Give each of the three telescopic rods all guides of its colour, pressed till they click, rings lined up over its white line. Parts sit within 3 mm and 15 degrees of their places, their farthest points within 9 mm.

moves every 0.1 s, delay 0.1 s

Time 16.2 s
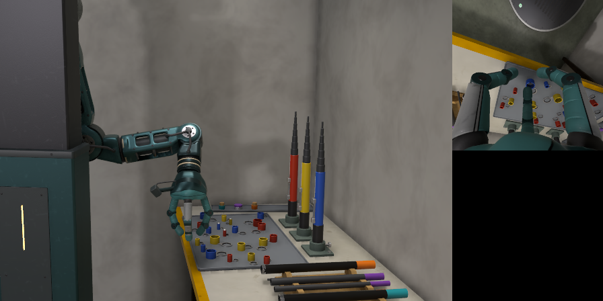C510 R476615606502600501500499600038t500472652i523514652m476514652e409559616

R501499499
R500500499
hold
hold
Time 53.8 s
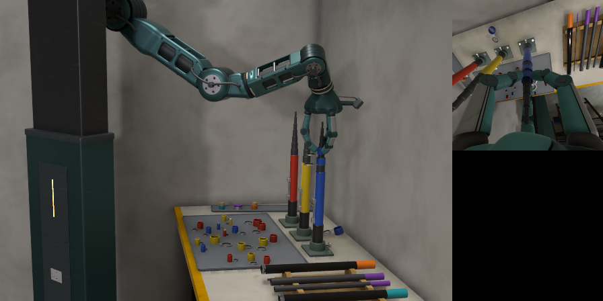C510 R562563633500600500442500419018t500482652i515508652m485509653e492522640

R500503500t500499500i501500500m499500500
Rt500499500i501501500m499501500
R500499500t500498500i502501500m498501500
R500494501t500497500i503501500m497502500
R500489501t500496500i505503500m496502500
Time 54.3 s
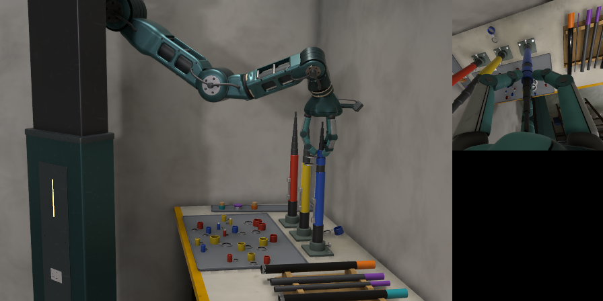C510 R562565633500600500442500419021t500481653i516509652m484509653e492522641

R500491501i504502500
R500495500t500504500i497498500m503498500
R500496500
R500497500t500505500m505497500
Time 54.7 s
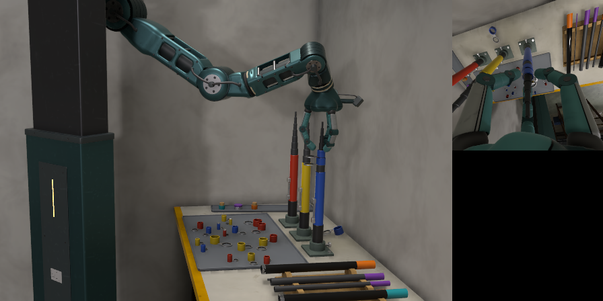C510 R562561633500600500442500419028t500478653i519511653m481511653e492522640

R500498500t500505500i495497500m505497500
Rt500505500i496497500m505497500
Rt500505500i495497500m505497500
Rt500505500i495497500m505497500
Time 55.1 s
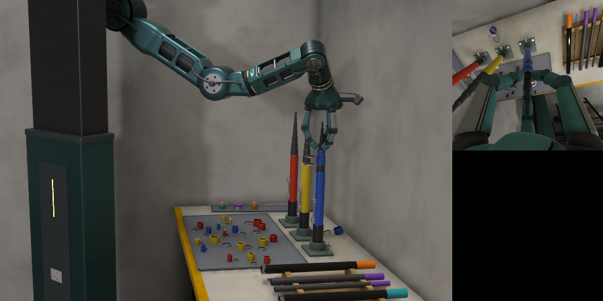C510 R562560633500600500442500419014t500485653i513508653m487508653e492521640

Rt500502499i498499499m502499499
R500503500t500503498i497498497m504498497
R500505500i497498497
R500508500t500502499
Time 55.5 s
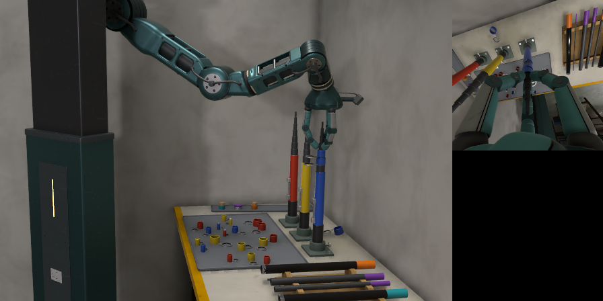C510 R562561633500600500442500419011t500486653i512507653m488507653e492521640

R500512500
R500514500
R500519500
R500522500
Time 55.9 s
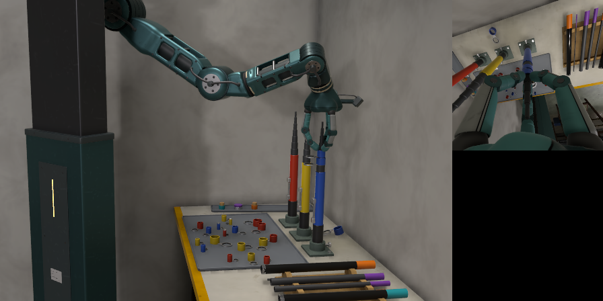C510 R562562633501600500442501419010t500486653i511507651m488507652e492521640

R500524500
hold
hold
R501504500t500505498i494496499m507496499
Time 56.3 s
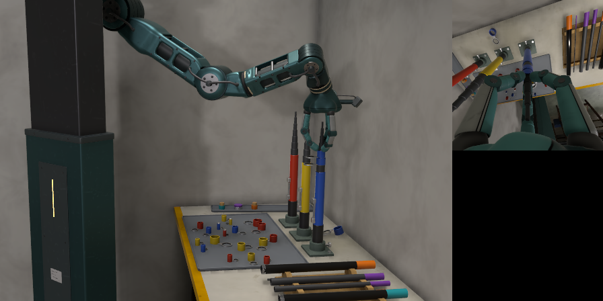C510 R562562633502600500442501419010t500486653i511507651m488507651e492522641

R501484500t500504498i495497499m506497499
R501463500t500502499i498499499m501499499
R498446500t500499500i500500498m500500498
R487450502499501496500t500496501i503502500m500500498
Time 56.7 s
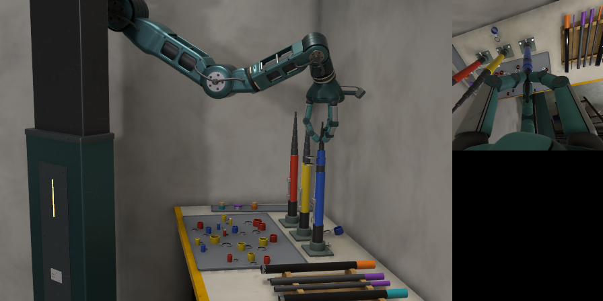C510 R563553633499600500442500419008t500488652i509505651m487507653e494520640

R476467505498501494500t500496501i504502500m498501499
R466497511499500494500t500491500i508504501m493504501
R460523517499498495500t500493500i506504501
R458541523499495498500
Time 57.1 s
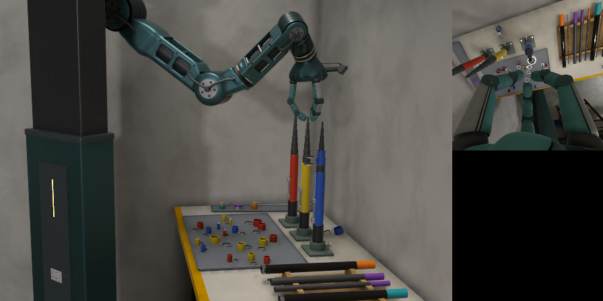C510 R552544636509600498442503419019t500481652i515509651m485509651e490525641

R459549527500493500500i503502501
R461553528500491502500m499501501
R464554527500490503500
R466555527501489503500
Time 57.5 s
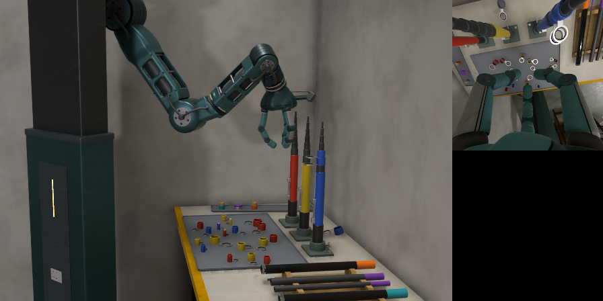C510 R534565647509600498451503413027t500478653i519511652m481511652e472544649

R467557527501489504500
R467556527500489504500
R467556526500489503500
R468557526500490503500
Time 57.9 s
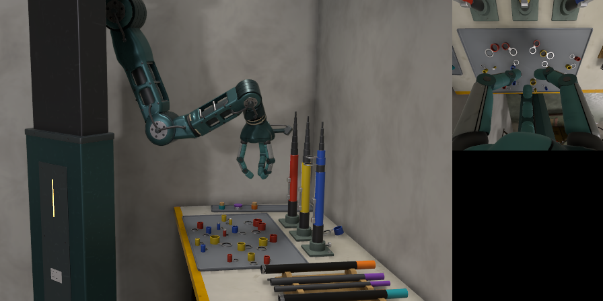C510 R520589659504600499466501406027t500478653i519511652m481511653e454555657

R471556524500491503500
R476551520500492502500
R481545515500494501500
R489534508
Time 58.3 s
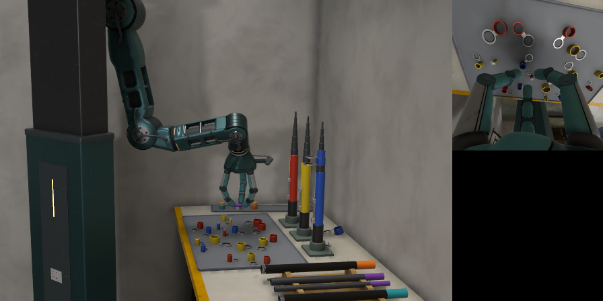C510 R508613669500600499479499402027t500478653i519511652m481511653e440559662

R496523503501499500500
R499512501
R500506500
hold
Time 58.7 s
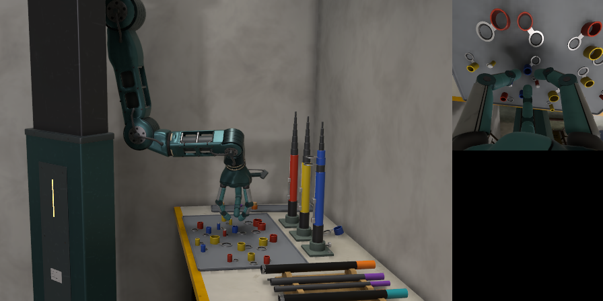C510 R506622670500600500481500402027t500478653i519511652m481511653e437559663

hold
hold
hold
R500504500
R500508500500499500500
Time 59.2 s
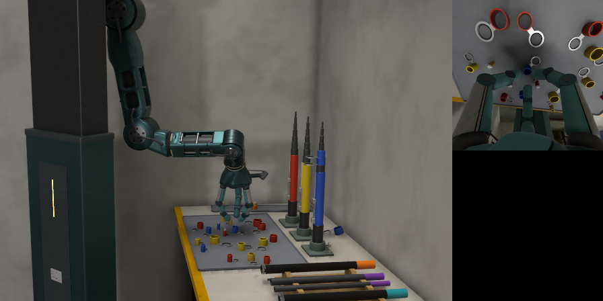C510 R506622670500600500481500402027t500478653i519511652m481511653e437559663

R500514500
R500518500t500503500i498499501m503498500
R500515500t500505500i496498501m505497500
R500510500t500505500i496498500
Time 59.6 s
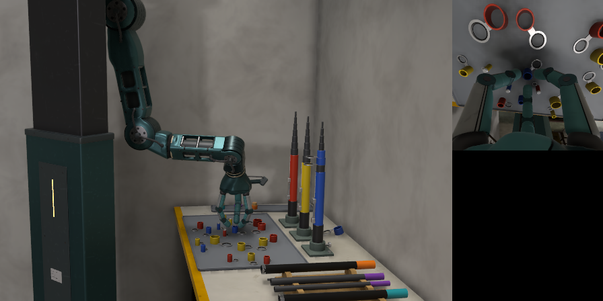C510 R506628670500600500482500402027t500478653i519511652m481511653e438559663

R500505500t500502499m502499499
Rt500505498i493496497m507496497
Rt500502499i497498499m503499499
Rt500505498i494497497m506497497
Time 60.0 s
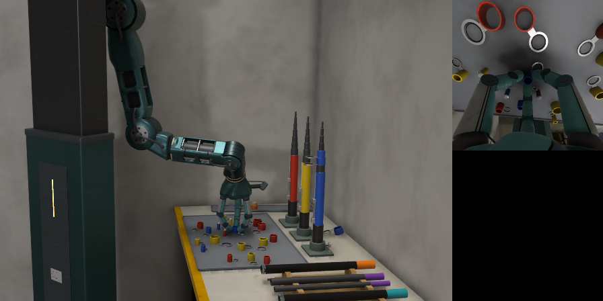C510 R506631670500600500482500402017t500483652i515509652m486508652e439559663

R500499500t500507497i491495495m509495495
R500493500t500508496i490494494m511494494
R500485500499499500500i490494495m510494495
R503474497495492497500t500507497
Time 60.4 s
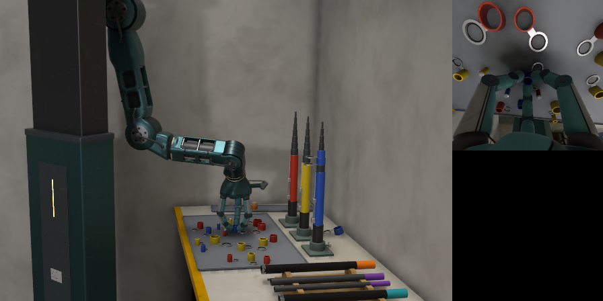C510 R506629670500600500482500402014t500485651i514508651m487507651e438559663

R507465495490483493500
R511462491484473488500
R514464488480466485500
R516466487478464485500
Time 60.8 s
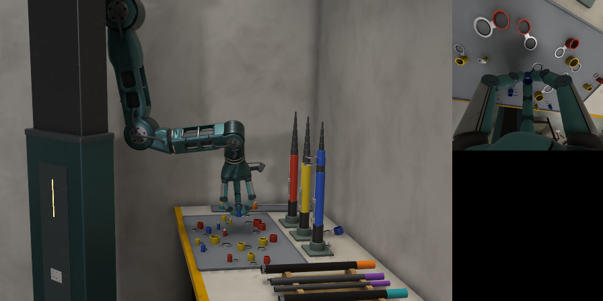C510 R509616667513598487505486401013t500485651i513508652m487507651e437559664

R517467486477463486500
R517467485476463487500
R518468484476463488500
R518468484476463489500
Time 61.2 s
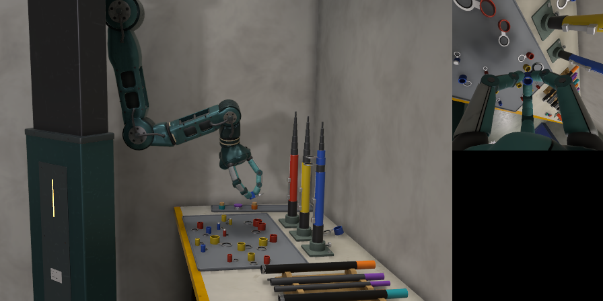C510 R517600661546584472548450428013t500485651i513508652m487507651e435560665

R518467484476463491500
R519466484476464493500
R520466484475464495500
R521465485475464498500
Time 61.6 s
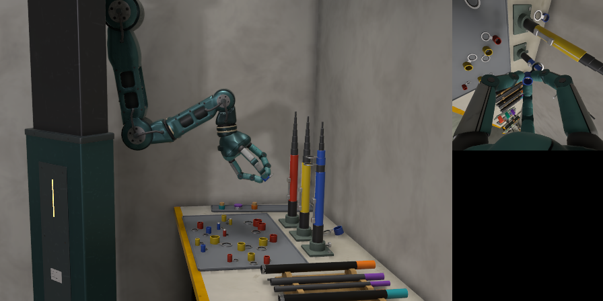C510 R526585654571566478564425483013t500485651i513508652m487507651e435560665

R521465485475465501500
R521464485475465503500
R521463485475465505500
R521463485475466508500
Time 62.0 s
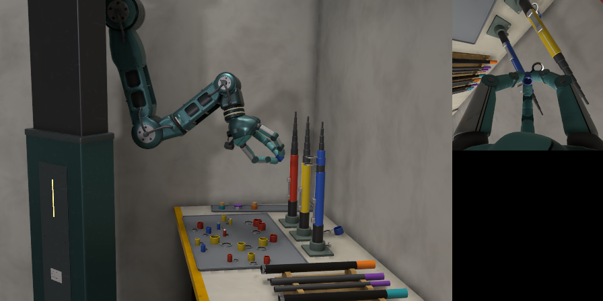C510 R535570647579561495557431545013t500485651i513508652m487507651e444558663

R521464486475467511500
R522464487476467513500
R523463487477467516500
R523463487479467520500
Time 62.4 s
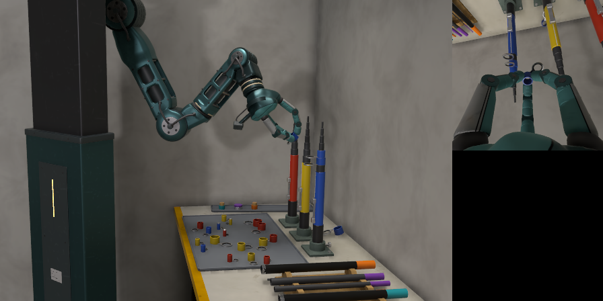C510 R544554641567573509530462587013t500485651i513508652m487507651e464551659

R523465488480468523500
R523470490483470524500
R524476492485471525500
R524486493487474525500
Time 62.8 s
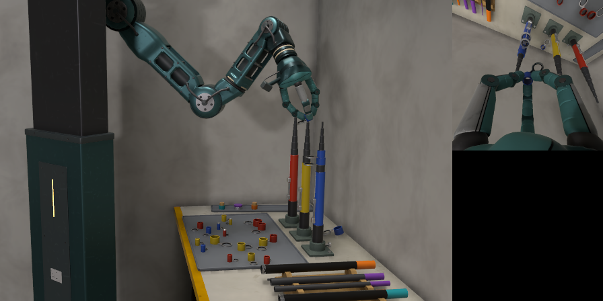C510 R554539636534593510491493599013t500485651i513508652m487507651e487532655

R523496495490477522500
R515504497494485514500
R506509499497493506500
R501509500
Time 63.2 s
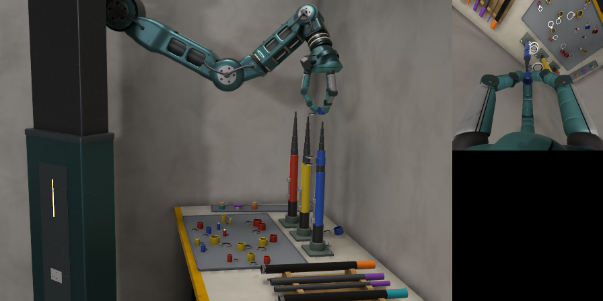C510 R562536633501600501460500592013t500485651i513508652m487507651e500515656

R500505501
R500502501
hold
hold
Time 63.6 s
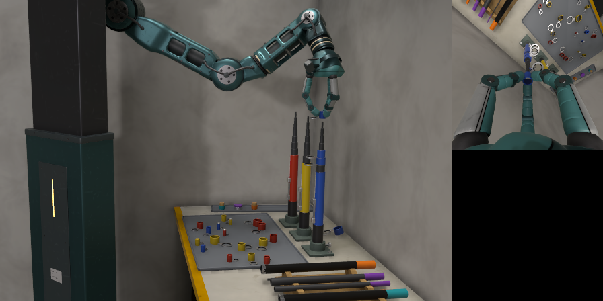C510 R562539633500600500458500591013t500485651i513508652m487507651e499516656

Rt500508497i491494496
R499500500t500507497i493495496m508495496
R499504500t500505498i495496497m506496497
R499509500t500504498i496497498m505497498
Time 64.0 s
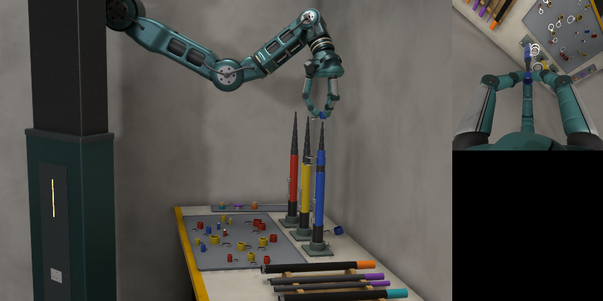C510 R562539633500600500458500591013t500485652i514508652m487507651e499516656

R500517500t500503498i497497498m504497498
R500524500t500503499i497498499m503498499
R500529500t500502499i498498499
R500529500i498498499m502498499
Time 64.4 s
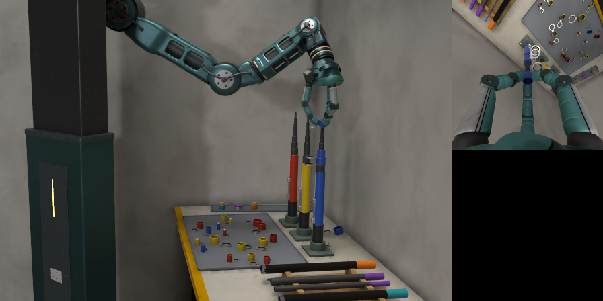C510 R562546633500600500458500591015t500484652i514508652m487508652e497520656

R500523500i498498499
R500517500i498498499
R500512500i499498499
R499511500t500501499m502499499
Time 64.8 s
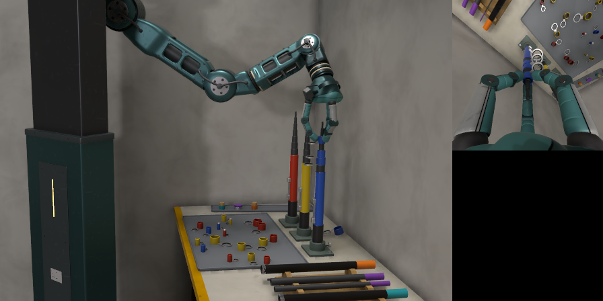C510 R562556633500600500458500591015t500484652i514508652m487508652e494524657

R499508500t500501500i500499500m501500500
R500504500t500499500i501500500m499500500
Rt500499500i501501500m499501500
R500498500t500498500i502501500m498501500
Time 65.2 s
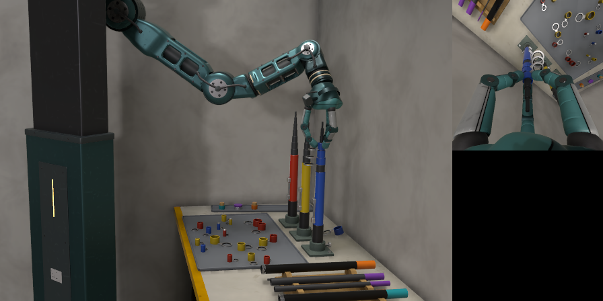C510 R562560633500600500458500591016t500484652i515509652m486508652e493525657

R500493500t500497500i502501500m498501500
R500488500t500497500i503502500m497502500
R500490500t500497500m497502500
R500495500t500502500i498499500m503498500
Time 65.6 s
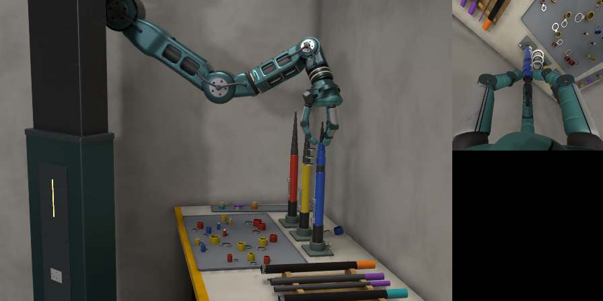C510 R562557633500600500458500591022t500481652i517510652m484509652e494524657

R500497500t500504500i496498500
R500497500
Rt500504501i496498500m505497500
Rt500504501i496498500m504497500
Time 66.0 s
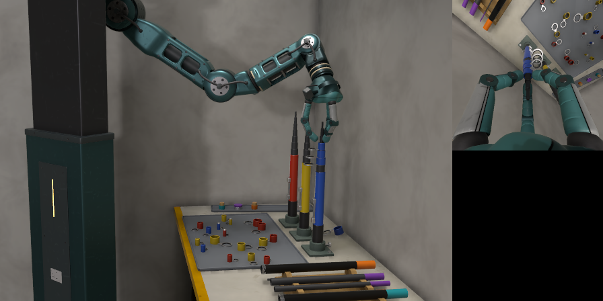C510 R562555633500600500458500591017t500483652i515509652m486508653e495524656

Rt500504500i496498500m504497500
Rt500505500i496498500m505497500
Rt500505500i496497500m500500499
Rt500501500i499499500m502499499
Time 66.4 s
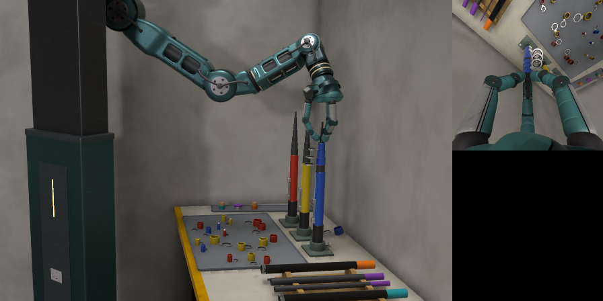C510 R562555633500600500458500591009t500487653i512507653m489506653e495524657

Rt500502498i497498498m505497497
R500503500
R500505500m505497498
R499508500m504498498
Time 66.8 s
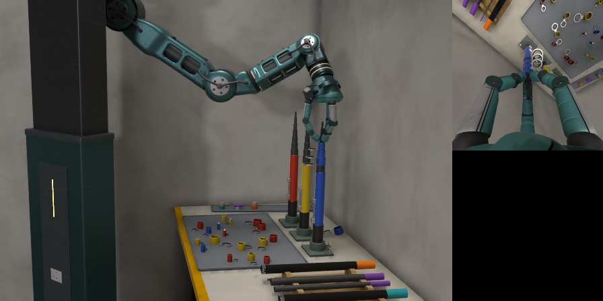C510 R562555633500600500458500591007t500488652i511506653m490506653e495524657

R499512500
R499515500
R499519500
R499522500
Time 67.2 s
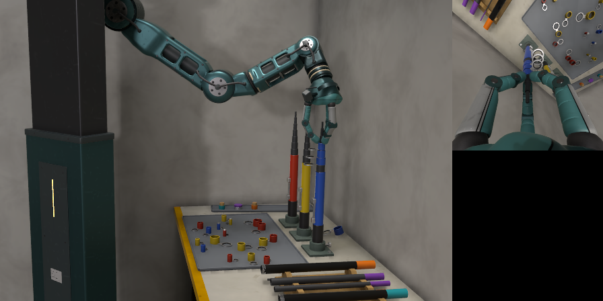C510 R562557633502600500458501591007t500488652i511506652m490506652e494524657

R500523500
R500523500
hold
hold
R500504500t500503499i495497499m505497499
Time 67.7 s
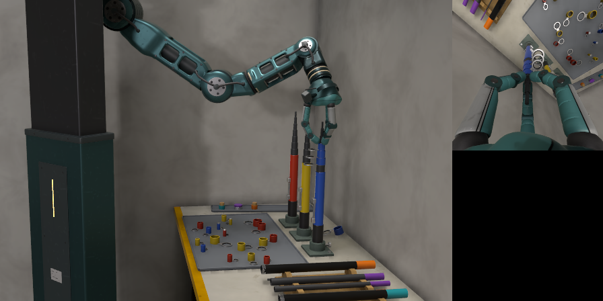C510 R562557633503600500458502591007t500488652i511506651m490506651e494525657

R500484500
R499463500t500502499i499499499m502499499
R493449501499500500500t500499500i501500499m500500499
R472468506498499500500t500497500i501501498m498501499
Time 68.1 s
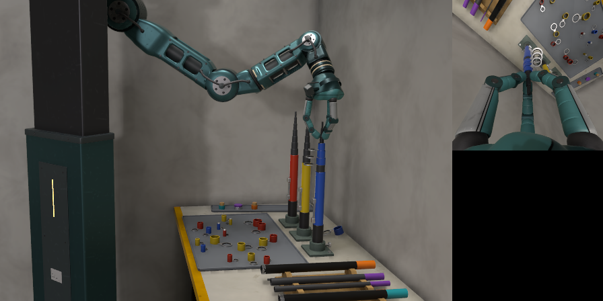C510 R563551633500600500458500591006t500489652i511506652m491505652e496522656

R454496512498498501500t500496501i503502500m497502500
R449524517499496501500t500492500i507504501m493504500
R452539520499494501500m493504501
R453547522499492501500t500495500
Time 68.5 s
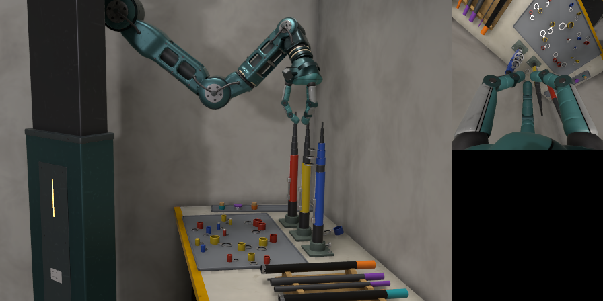C510 R546546637500600498456502590013t500485652i513508651m488507651e488532659

R453548523500491501500
R453548524500491500500
R454549523500491500500
R456550523500490501500
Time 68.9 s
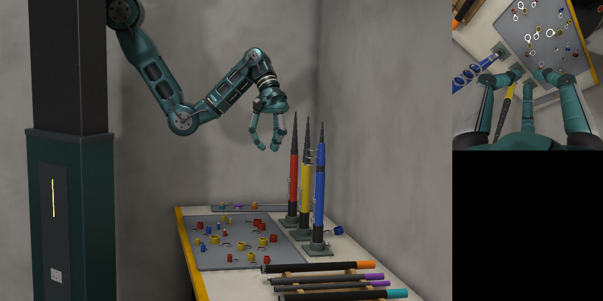C510 R526567647501600497445503583023t500480652i518510652m483510652e464551665

R457550523500490501500
R457550522501490500500
R456550522501490500500
R457551521502490500500
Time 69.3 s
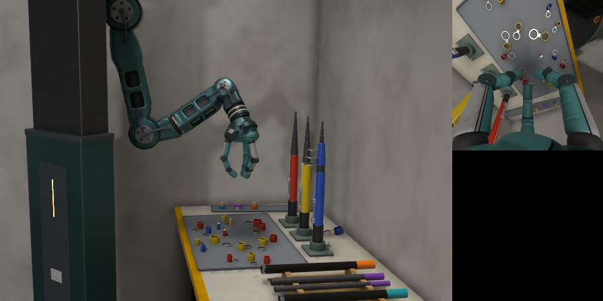C510 R507589657501600497433503574024t500480652i518510652m483510652e435560666

R460552520502490501500
R467548517502491501500
R475542512502493500500
R485533507
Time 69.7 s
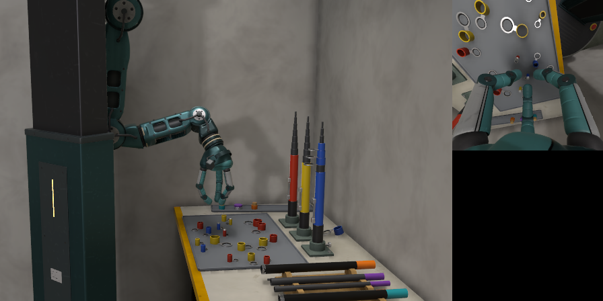C510 R490611666500600498422501563024t500480652i518510652m483510652e412559662

R494523503501499500500
R499513501
R500507500
hold
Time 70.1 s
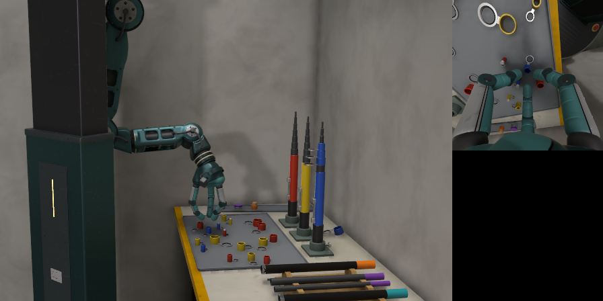C510 R486621668500600500420500561024t500480652i518510652m483510652e408559660

hold
hold
R501503499
R501508499
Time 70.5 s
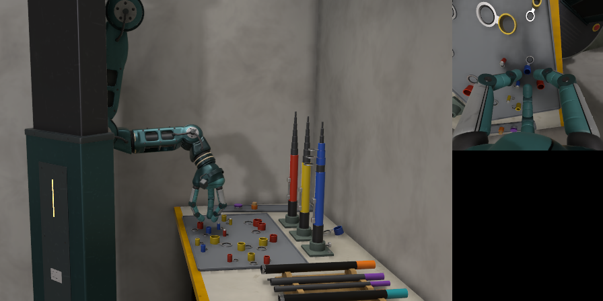C510 R486622668500600500420500561024t500480652i518510652m483510652e408559660

R500514500
R500518500t500503500i499499500m502499500
R500516500t500505500i497498500m504498500
R500510500t500505500
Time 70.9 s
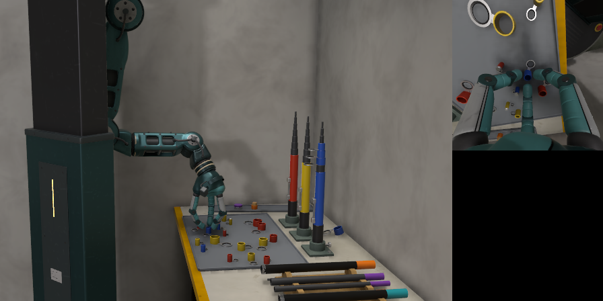C510 R486629668500600500420500561022t500481652i517510652m483510652e409559660

R500505500i497498500m503498500
Ri499499500
Rt500504498i495497498m505497498
Rt500501500i499500500m501500500
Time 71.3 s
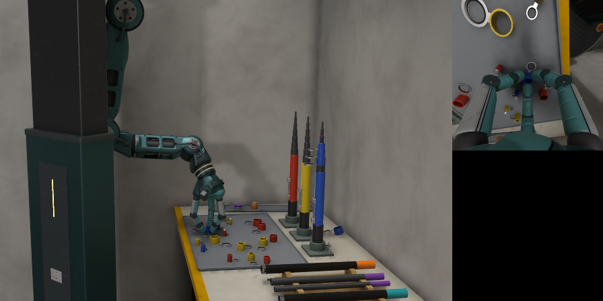C510 R486631668500600500421500561015t500485652i514508652m487508652e410559661

R500499500t500503499i496498498m504498498
R500492500t500506497i493496496m508495496
R501483499t500508496i490494495m510494494
R507469497499502500500
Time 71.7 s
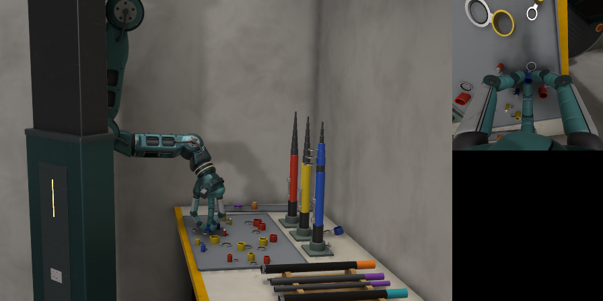C510 R486628667500600500420500561011t500486652i513508651m488507652e409559661

R516456494499505500500
R528448489498508500500
R537446485497511500500
R542445483497512501500
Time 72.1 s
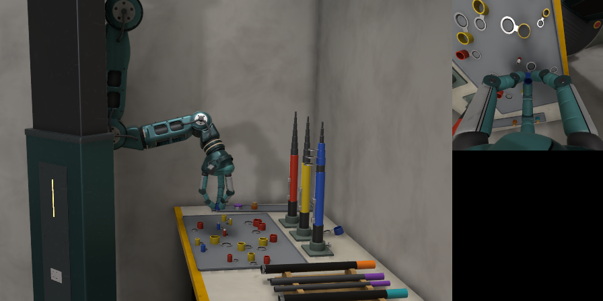C510 R495609664501600498426502568011t500487652i513507651m489507651e415560663

R543447482498513501500
R543447482498513500500
R543448481498513500500
R543448481498514500500
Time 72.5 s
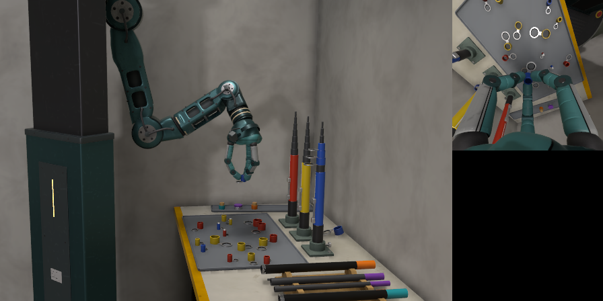C510 R513585656500600495441504580011t500487652i513507651m489507651e441559667

R544448481498514500500
R544449481498514500500
R544448481498515500500
R543448481498515500500
